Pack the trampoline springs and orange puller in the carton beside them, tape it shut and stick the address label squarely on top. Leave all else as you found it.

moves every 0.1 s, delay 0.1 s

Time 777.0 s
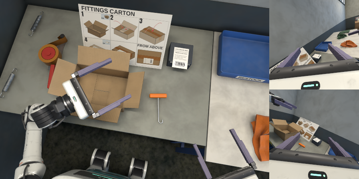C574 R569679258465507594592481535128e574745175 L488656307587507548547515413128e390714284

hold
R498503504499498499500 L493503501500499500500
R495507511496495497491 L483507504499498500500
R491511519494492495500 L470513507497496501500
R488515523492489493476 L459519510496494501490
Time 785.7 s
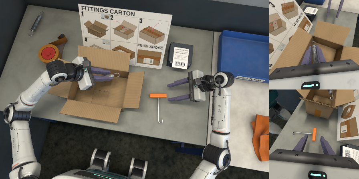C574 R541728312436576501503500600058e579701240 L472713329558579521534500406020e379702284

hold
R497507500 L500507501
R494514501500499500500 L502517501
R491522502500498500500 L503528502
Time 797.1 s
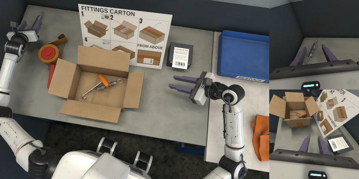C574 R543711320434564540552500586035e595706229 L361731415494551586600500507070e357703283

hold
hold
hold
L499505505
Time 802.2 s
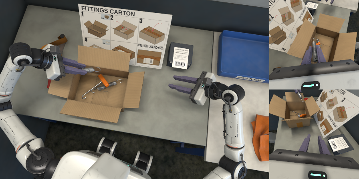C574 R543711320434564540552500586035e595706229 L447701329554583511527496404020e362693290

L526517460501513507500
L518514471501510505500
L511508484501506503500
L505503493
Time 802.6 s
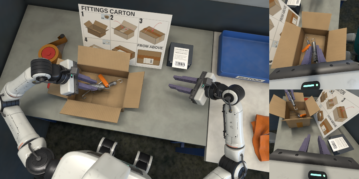C574 R543711320434564540552500586035e595706229 L457708314547588505510500401020e368695295

hold
hold
hold
L502508499
L505517497500501500500
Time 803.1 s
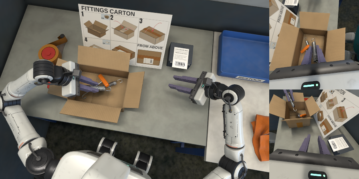C574 R543711320434564540552500586035e595706229 L457709313547588504509500400020e369696296

L507526495
L509533495
L506537496
L502536498
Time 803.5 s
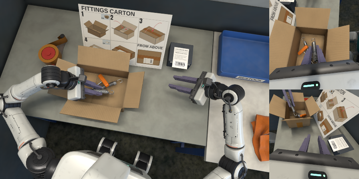C574 R543711320434564540552500586035e595706229 L460719312547588504508500400020e367700294

L497530499
L494524499
L494521500
L495519500
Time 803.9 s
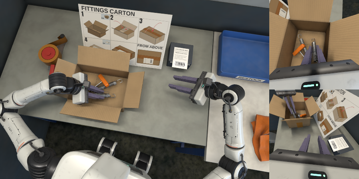C574 R543711320434564540552500586035e595706229 L459734311547588504509500400020e361703287

L496516500
L497516499500500501514
L499511499
hold
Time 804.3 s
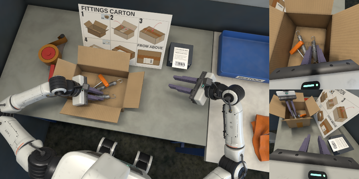C574 R543711320434564540552500586035e595706229 L458740311548588504509500400021e358702284

hold
hold
hold
R500490500 L500488500
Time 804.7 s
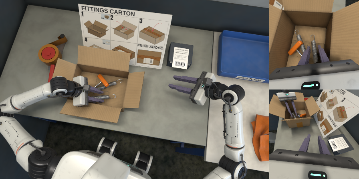C574 R543711320434564540552500586035e595706229 L458741311547588504508500400035e358703284

R500480500 L500475500
R500472500 L499462500
R499470500 L500453502500500499500
R499480500 L504451511501498493500
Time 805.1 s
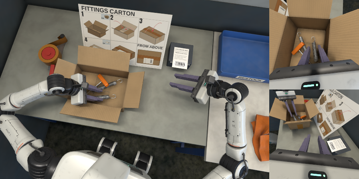C574 R543704320434564540552500586035e595702231 L458731311547588504509500400035e360701287

L509454521502495487500
L511457528503494484500e495493497
L512459532503493483500e498496499
L511461533503493484500
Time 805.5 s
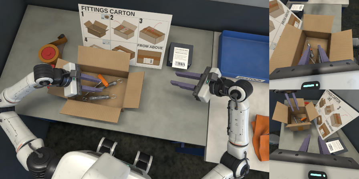C574 R542698320434564540552500586035e594699233 L461711319560579509514501401035e362698289

L510466530502494486500
L507478520502496490500
L504490510501498495500
L501497504
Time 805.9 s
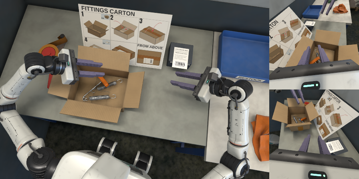C574 R542699320434564540552500586035e595699233 L465697331574565517523500403035e363698290

hold
hold
hold
hold
B498500504
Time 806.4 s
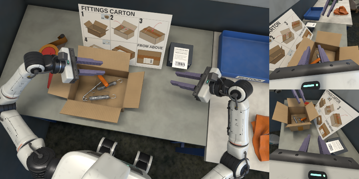C574 R542699320434564540552500586035e595699233 L466696332575564518523500403035e363699291

B494500515
B489500531
L498499499 B484499546
R498499500 B480499558
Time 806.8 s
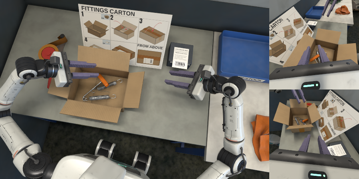C574 R534699322432564535546500589035e592699237 L456696328573564523530500405035e359699283

L499500499500499500500 B478499565
R499500500 B477499569
L500500500 B477498567
B478498561
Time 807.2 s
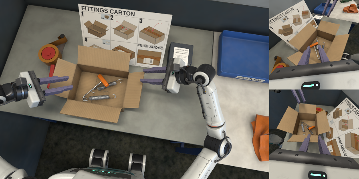C574 R505699323426564521527500596035e580699251 L428696313567564537549500413035e342698251

B482499552
B487500539
R501500501 B492500523
L502500501 B497500508
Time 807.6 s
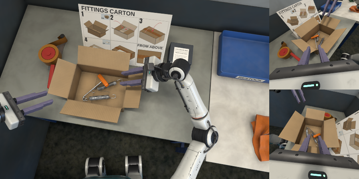C574 R485698320424564510513500599035e568699261 L410696299561564547561500421035e333698219

R502500500 L502500501
L501501501500501500500
hold
hold
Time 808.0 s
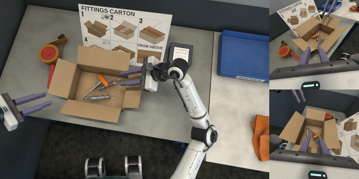C574 R485698320424564510513500599035e568699261 L411696299561564546561500421035e333699220

hold
R511500500500502500496 L499505506499496501508
R524501500500506500475 L498512512498492502540
R537504501499510501500 L500517518497487502540
R546509501499513501465 L500521522497484503540
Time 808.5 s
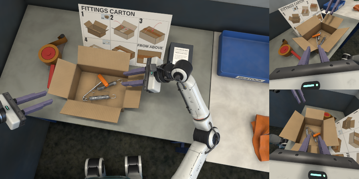C574 R490698320424564513517500599035e572700258 L410699301557566549565499424035e334699221

R548516500500515500500 L502522522497483504540
R543524498500516499500 L504522520496482503540
R531530498500514499500 L507521519496483503540
R518531498500510499500 L508521517497485503528
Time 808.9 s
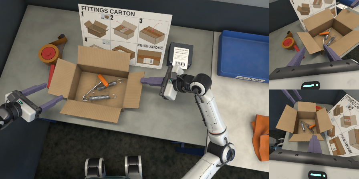C574 R512707319430564532541500591000e589703239 L412709312538572558584499446104e340702231

R508521499500506500500 L506514512498490502500
R502507500500502500500 L503507505499495501500
hold
L500501500
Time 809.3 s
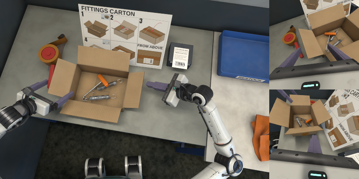C574 R515714319433564537548500588000e591704234 L414714316529574561590500457122e343703236

hold
hold
R494500502
R486498504 L501500500
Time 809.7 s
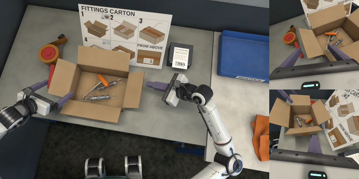C574 R515714319433564537548500588000e591704234 L414715316529574561590500457122e343703236

R480490505 L507499499
R477483504 L514497498
R474482504 L520491497
R471484505 L524484496
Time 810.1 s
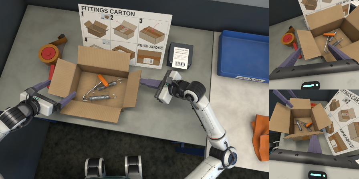C574 R504708321433564537548500588000e585704243 L419713315528574561591500457122e346702240

R469490505 L529483495
R469497505 L530485495499500500500
R468504505 L531490495
R468510506 L532496495
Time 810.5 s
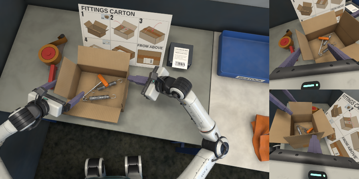C574 R493706323433564537548500588000e580703250 L430706313528575561591500458122e353699248

R470514505 L532503495
R474518505 L532508495
R478521504 L530513495
R483523503 L528517495
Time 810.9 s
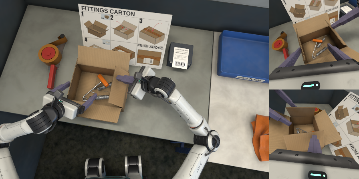C574 R479713326433564537548500588000e572707256 L445709311528574561591501458122e364699257

R488522502 L523521496
R493517501 L518522497
R503500499 L513522498
R514484501499499500500 L509520498
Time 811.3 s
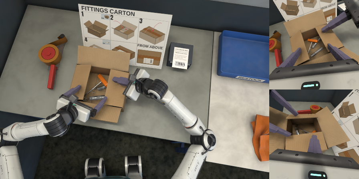C574 R476718326433564537547500588000e571710256 L453718309527574561591501458122e369703259

R517476518498499500500 L506513499
R512476536497500500500 L503509499
R506480547497501499500
R503483551497502498500
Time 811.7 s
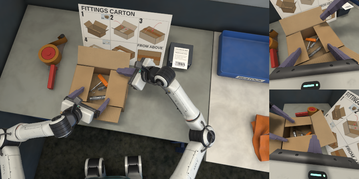C574 R482710336432565534547503588000e568704260 L454721309528574561591501458122e369705259

R501486553498504497500
R500491554499507495500
R502499553499510493500
R504506548500512493500
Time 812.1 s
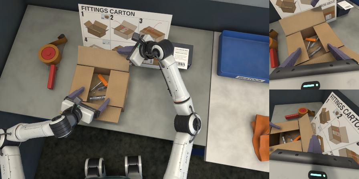C574 R482705359438570535553504585000e551691271 L454721309528574561591500458122e369705259

R504506532501509495500
R504504516501505497500
hold
hold
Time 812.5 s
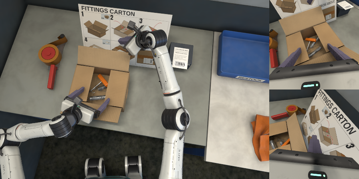C574 R484707370447574541561501579000e538682274 L454721309528574561591500458122e369705258

R500500501
hold
R500501500
R500506500
R501512499
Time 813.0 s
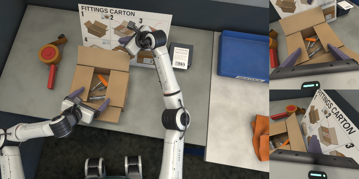C574 R484707371447574541561500579000e538682274 L454721309528574561591500458122e369705258

R501516496
R500517493500501500500
R498507487
R497494480
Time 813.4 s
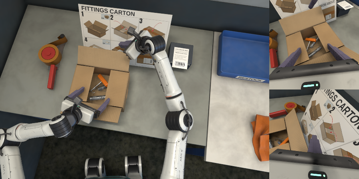C574 R483713367448574542562500578000e544689273 L454721309528574561591500458122e369705258

R496486476
R496483474
R495485471
R493490468
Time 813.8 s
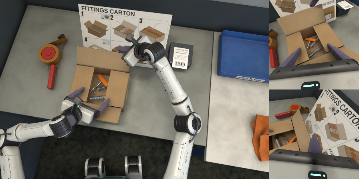C574 R482706358448574543563499578000e550690271 L455721309528574561591500458122e369705258

R492497467
R492505466e512512494
R492512465
R493517467
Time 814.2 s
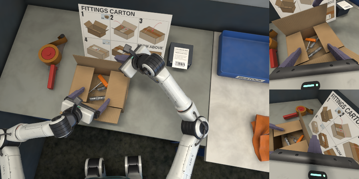C574 R479704342448573543563499578000e559694267 L455721309528574561591500457122e369705258

R494514469
R494517471
R495519476
R496521480 L499501501
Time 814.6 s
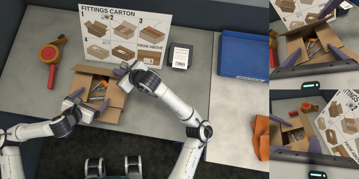C574 R477709331448574543563499578000e564698264 L455721309528574561590500457122e369705258

R496523484 L497496498
R497523488 L495489494
R498520492 L493479490
R498516494 L493474487500501500486
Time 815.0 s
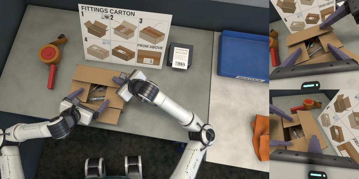C574 R476717325447573543562499578000e567702261 L454718306528575560590500457122e369704259

L496476486501506499500
L500481485501511498460
R500503500 L503485483501515497460
L506488480501518496460
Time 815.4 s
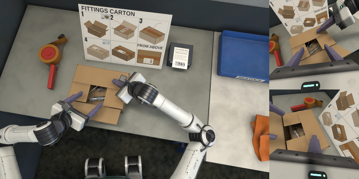C574 R476720324447574542562500578000e568704260 L452708300537573558585499447081e366700258

L509490478501519496465
L510492477501519497460
L510494477502518497469
L510496478502518497483
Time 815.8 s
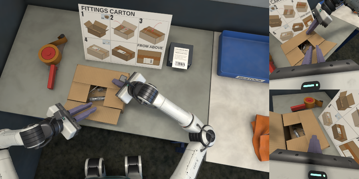C574 R476720324447574542562500578000e568704260 L457703289557569544564496423005e359703252

L510498478502519497500
L510500478502519497500
L511502477502518497500
L512503475502518497500
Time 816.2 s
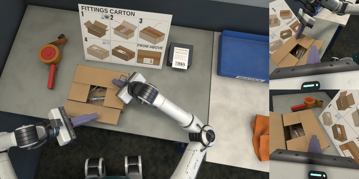C574 R476720324447574542562500578000e568704260 L461703279571565528540497408000e357708249

L514506472503518498500
L514508472503517498500
L511507479502513499500
L507505488501508499500
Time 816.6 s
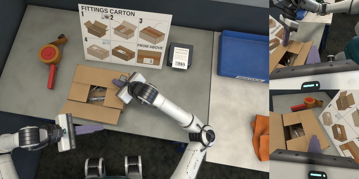C574 R476720324447574542562500578000e568704260 L466706268577562514518500402000e358712248

L503502494
hold
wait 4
L501500501
hold
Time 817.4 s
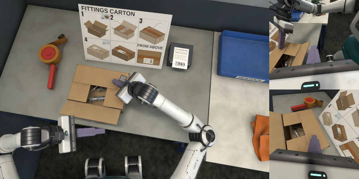C574 R476720324447574542562500578000e568704260 L467706266578561511514500401000e358714248

L500501501
hold
L500500500
L500501500
